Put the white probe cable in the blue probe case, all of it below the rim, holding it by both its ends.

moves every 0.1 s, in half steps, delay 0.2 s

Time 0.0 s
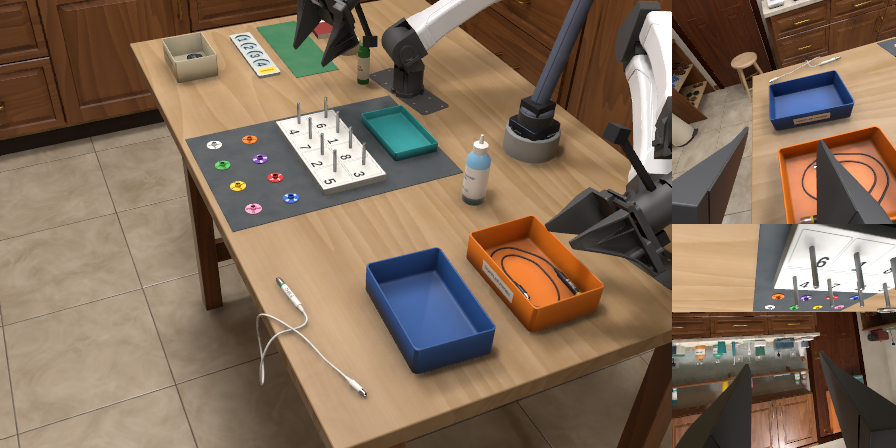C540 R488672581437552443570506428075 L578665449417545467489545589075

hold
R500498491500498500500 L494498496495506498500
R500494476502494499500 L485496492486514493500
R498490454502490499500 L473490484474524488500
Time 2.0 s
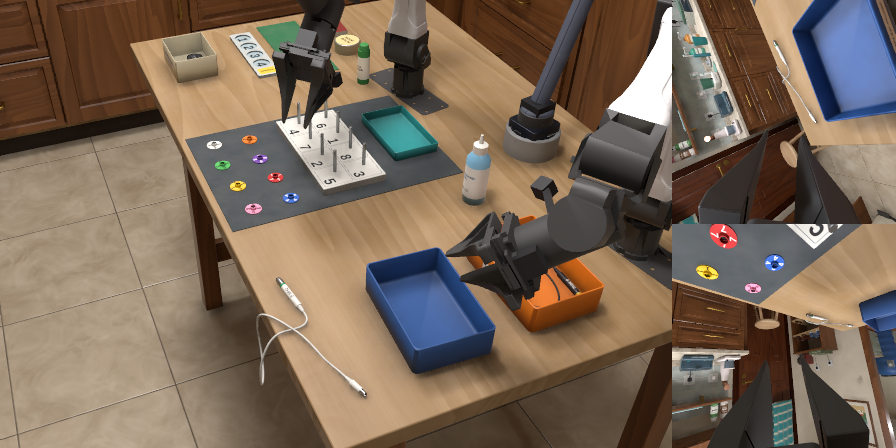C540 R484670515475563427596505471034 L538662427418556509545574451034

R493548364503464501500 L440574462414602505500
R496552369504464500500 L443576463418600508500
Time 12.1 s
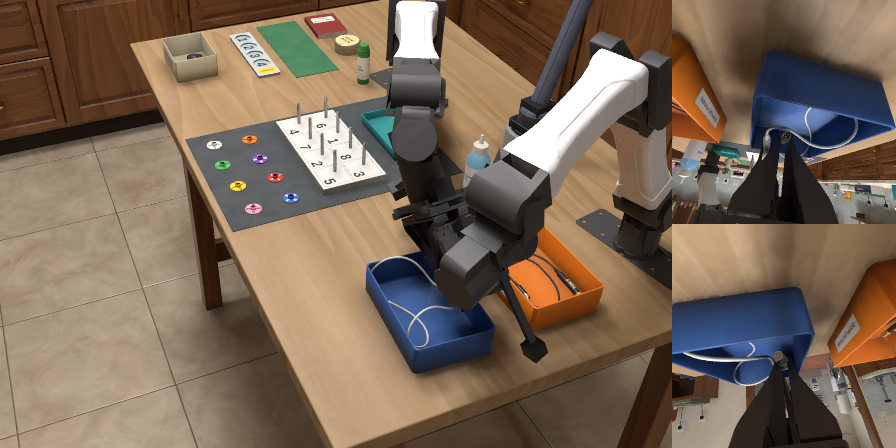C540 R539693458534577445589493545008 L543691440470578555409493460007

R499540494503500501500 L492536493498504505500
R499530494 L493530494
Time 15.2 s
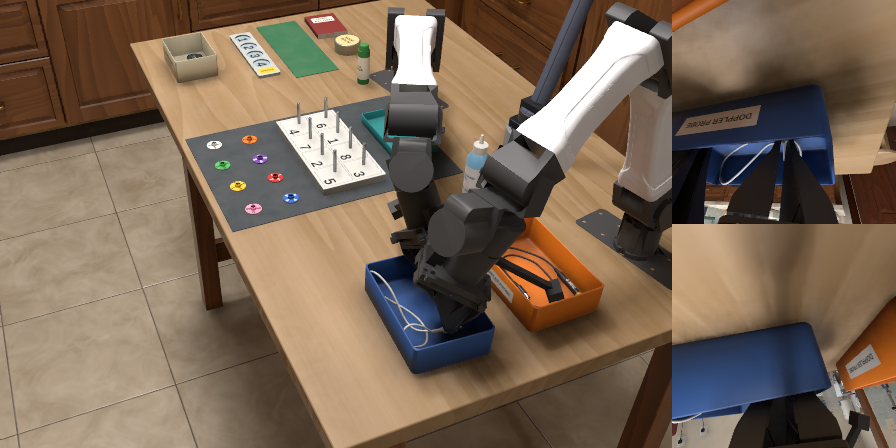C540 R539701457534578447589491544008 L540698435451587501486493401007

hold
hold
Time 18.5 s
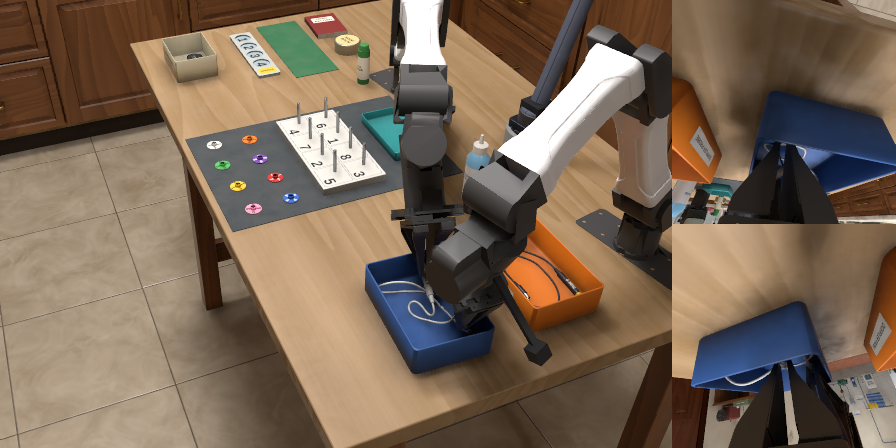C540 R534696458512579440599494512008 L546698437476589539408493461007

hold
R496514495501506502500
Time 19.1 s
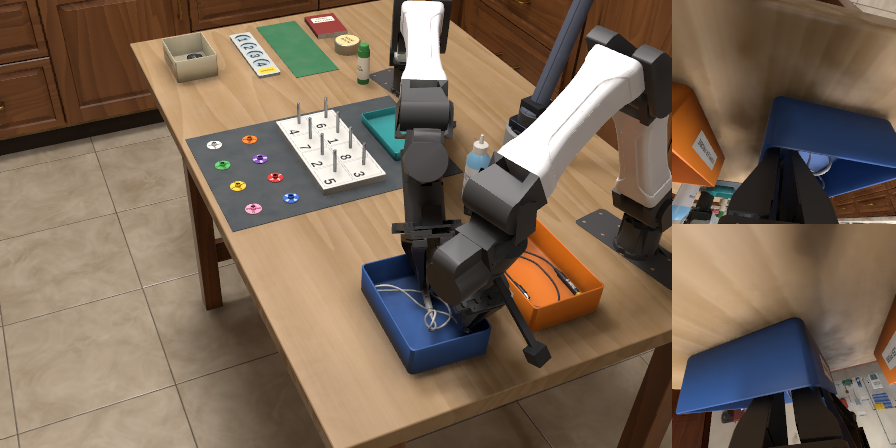C540 R534701456510579440599495509008 L546699437477589539407492463007

R499506498500502500500 L502486499503498501500
L497472499508496503500
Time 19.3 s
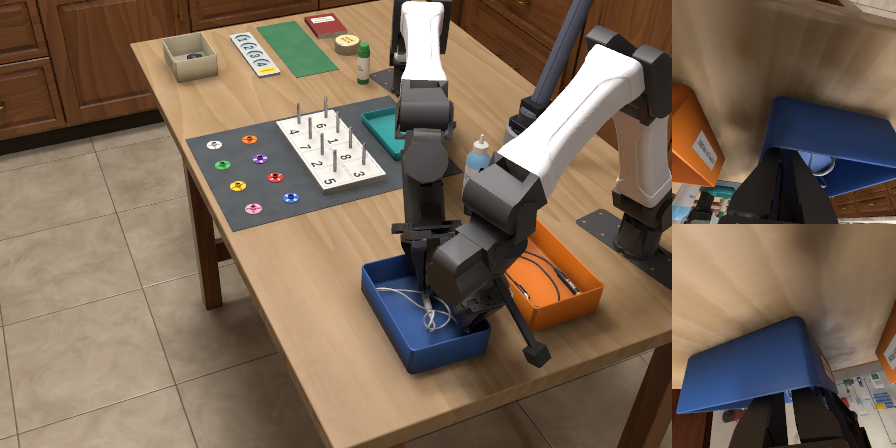C540 R534701456509579440599495509008 L546699437477589539407492463007

L487456500517490508500
L470452503525486510500
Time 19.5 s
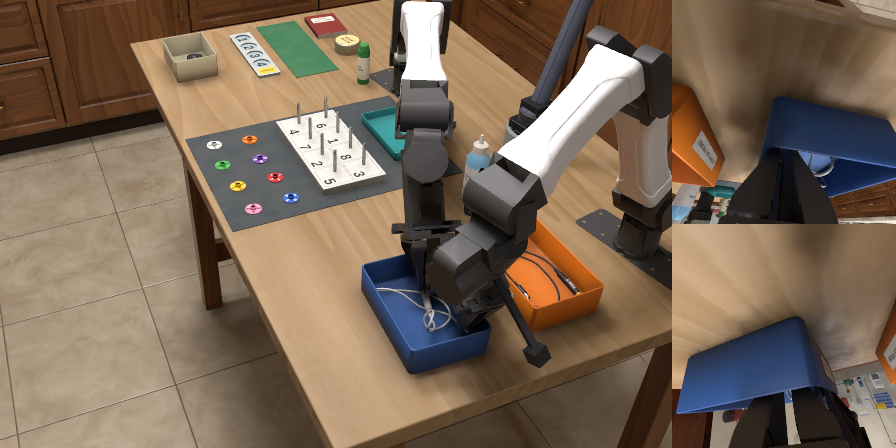C540 R534701456509579440599495509008 L546699436477589539408492463007

L450468506529482511500
L431486508528480509500
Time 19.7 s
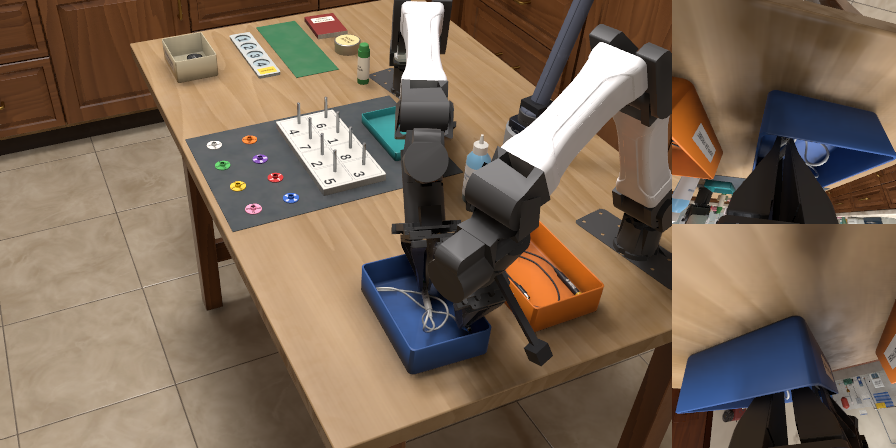C540 R534700456510579440599495509008 L544694435473587540409490460007

L423510505525480506500
L425528500520478504500
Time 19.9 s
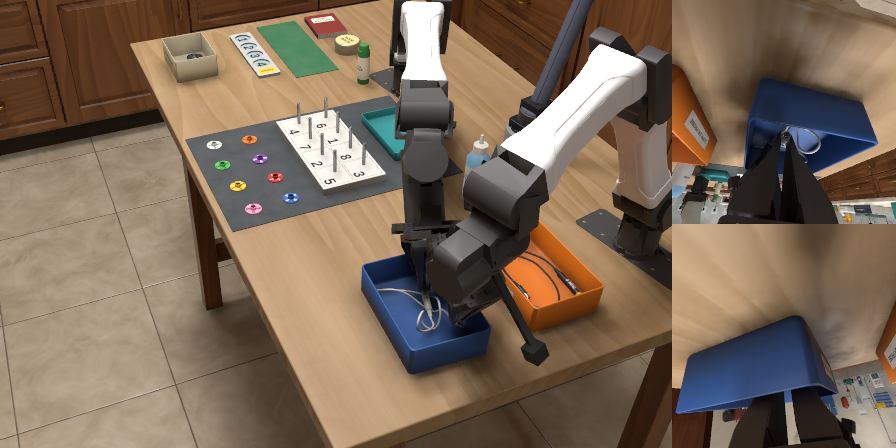C540 R534700456509579440599495509008 L540693434469584544410490457007

L440536500514482502500
L456536496508484503500
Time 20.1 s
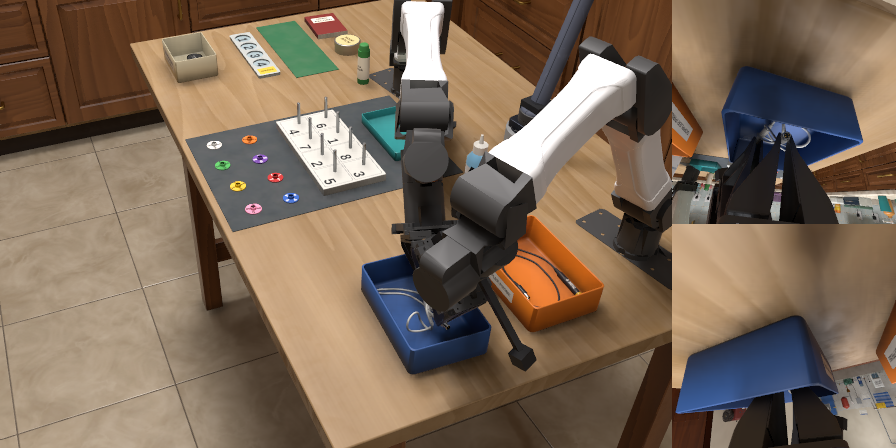C540 R534700456509579440599495509008 L534694434467582547412491453007

L471524496
L480514496
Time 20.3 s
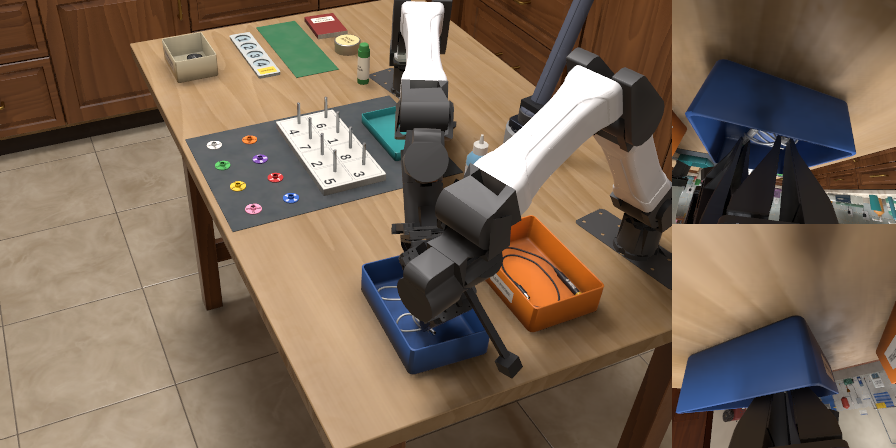C540 R534700456509579440599495509008 L531697434465581548414493449007

hold
hold
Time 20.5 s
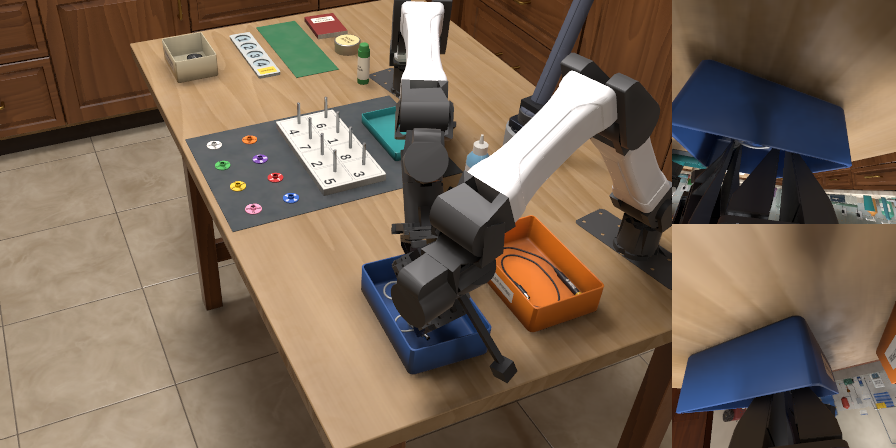C540 R534700456509579440599495509008 L530698434464580547415493448007

hold
L495502503503498501500
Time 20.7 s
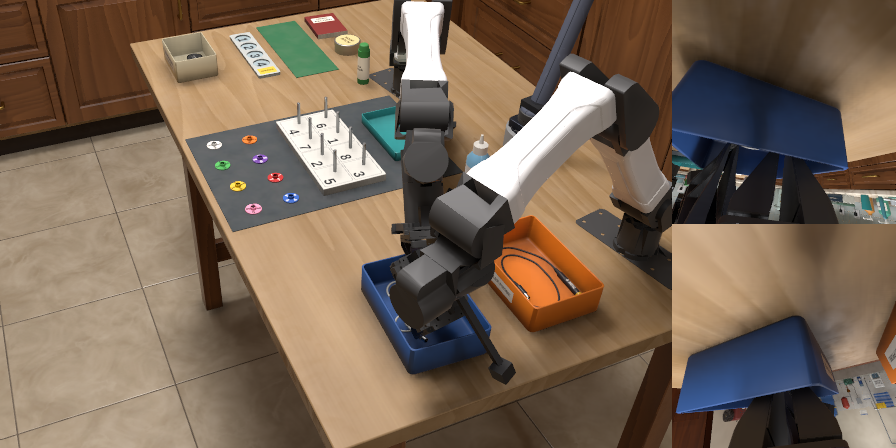C540 R534700456509579440599495509008 L529699434463580547415492447007

hold
hold
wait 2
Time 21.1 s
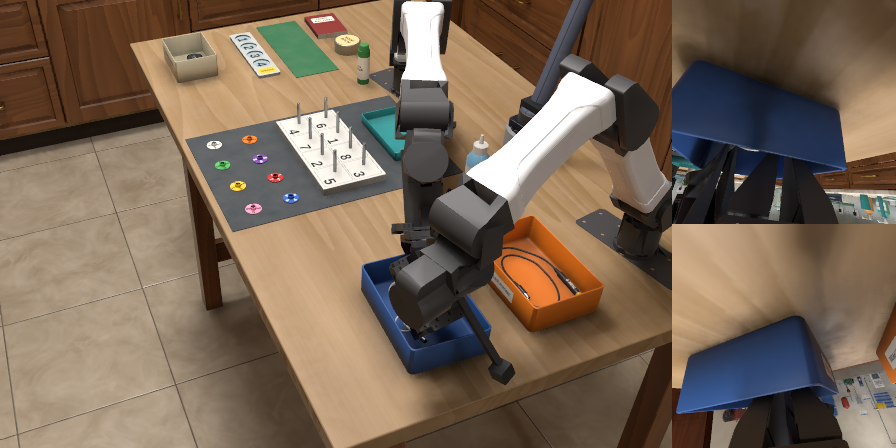C540 R534700456509579440599495509008 L529699433463580547416492447007

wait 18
R500506500500502500511 L495500503503498501512
hold
hold
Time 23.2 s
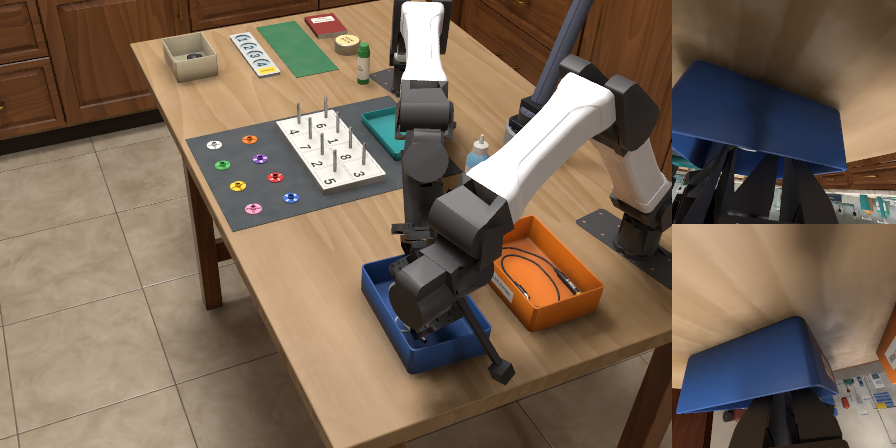C540 R534701456509579440599495509008 L529699433463580547416492447007

R499502498500502500500
R500498500 L496498502
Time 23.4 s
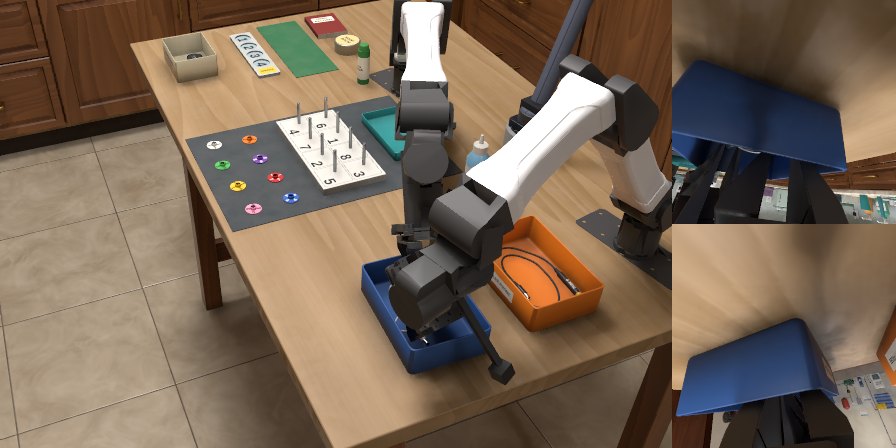C540 R534701456509579440599495509019 L529699433463580547416492447019

R500482504 L499482498
R499462512 L503462492
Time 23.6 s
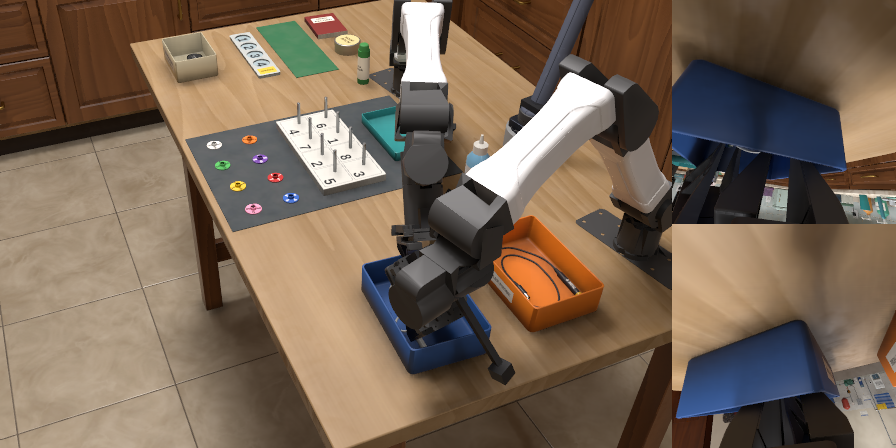C540 R534701456509579440599495509019 L529699433463580547416492447019

R499436522500502500500 L507434488504494503500
R497408532496502500500 L515412484506488504500
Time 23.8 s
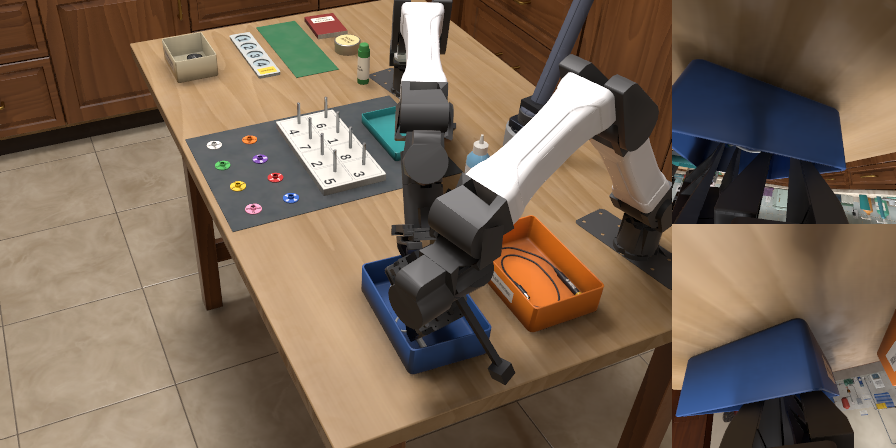C540 R534701456509579439599495509019 L529698433463580547416492447019

R499390540491504500500 L523394478512478507500
R498392547488506499508 L528388476517468512508
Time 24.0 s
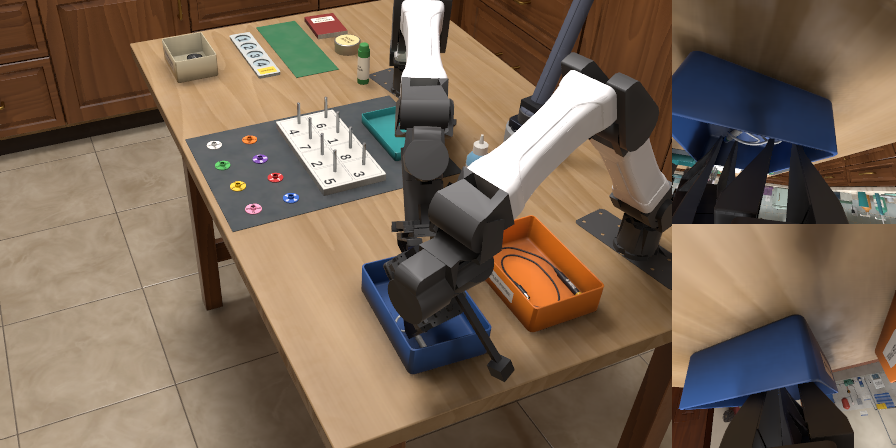C540 R534698457509579439599495509019 L529695431462580546416491446019

R498404543484506499500 L529400477522460514500
R496416537479508499512 L525414484525454515506
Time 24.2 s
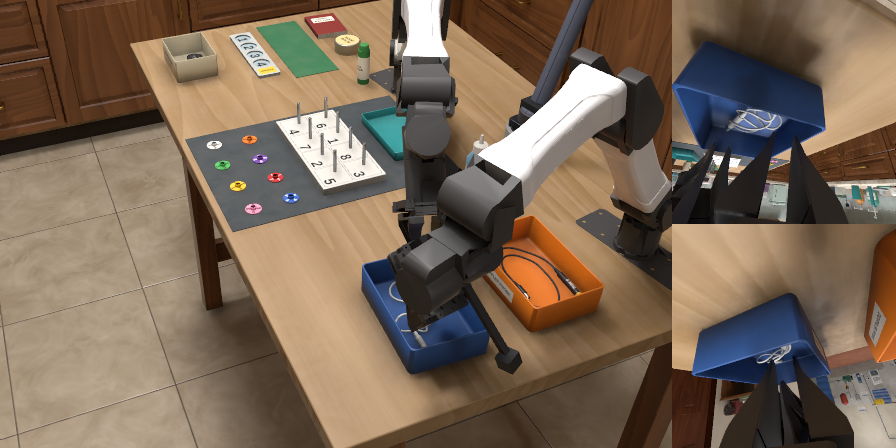C540 R534690459509578438600495509019 L529688429458579544419488443019

R494426529475508499500 L516426483526452517500
R492430526473508499504 L511432481526452517504
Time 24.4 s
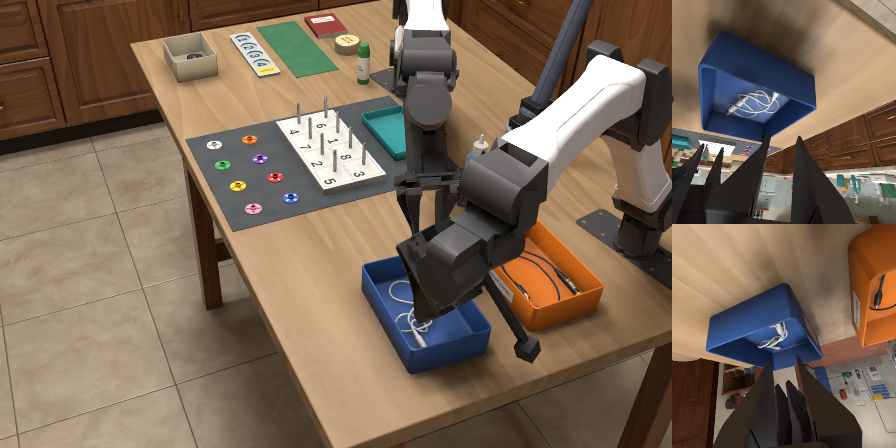C540 R534681465509576435600495508033 L532679425450576542426487434033

R493434519473508499500 L505438478522454518500
R493438514473508499500 L502442477519458517500
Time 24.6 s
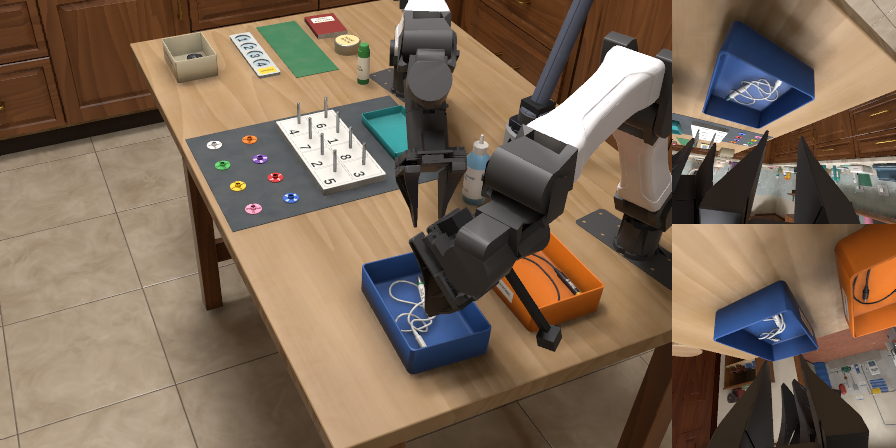C540 R534677469508573433600495507037 L535674424443572540434489426037

R494448510478506499500 L500452480517464516500
R494458505481506498500 L497460484513472514500
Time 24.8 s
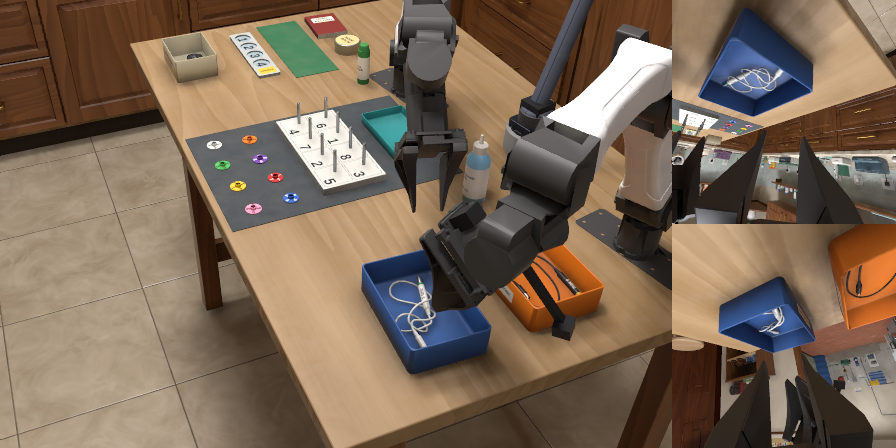C540 R534673471507570429600495506037 L536669422437568536443490419037

R495468498
R496478495489504501503 L493482494506490508503
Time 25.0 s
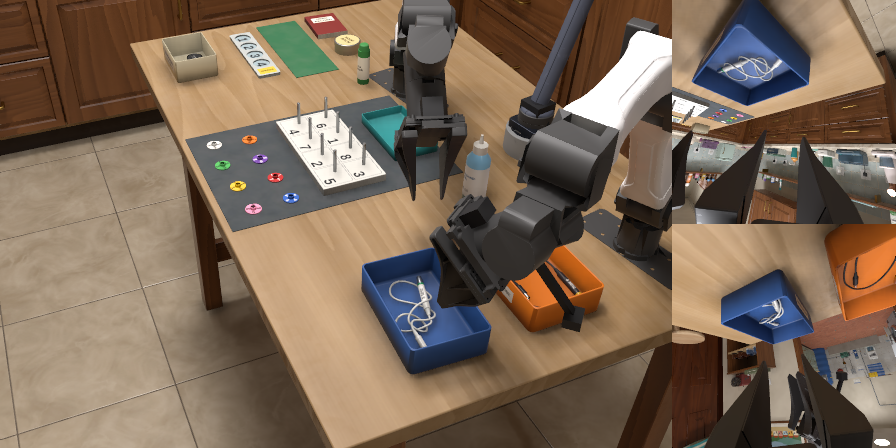C540 R533670473507567426600495505037 L537667421433566534449491415037

R497486495
L496492500
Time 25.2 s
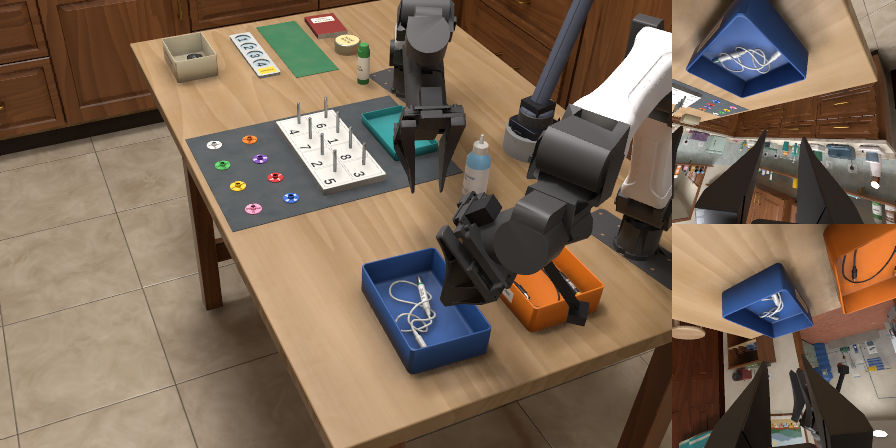C540 R533668473507565424600495504039 L537665420429563531454492411037

R497490495496502500500 L496492500502498504500
hold
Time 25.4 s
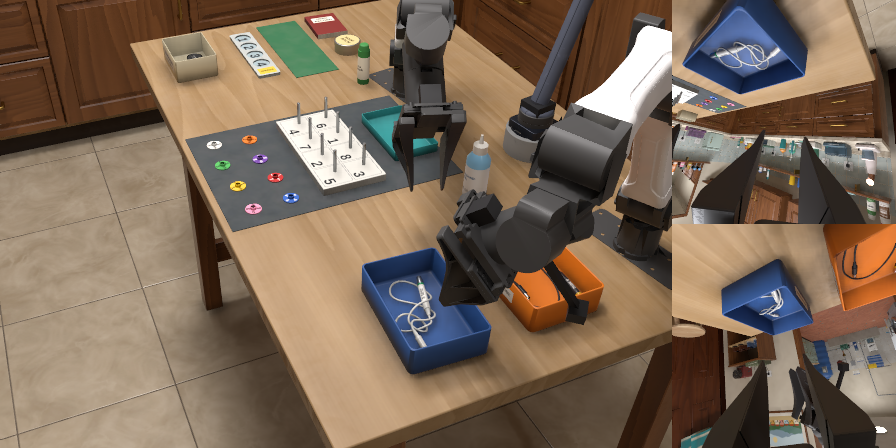C540 R533667473506564423600495504040 L536664419428563531455492411040

R498492496
hold
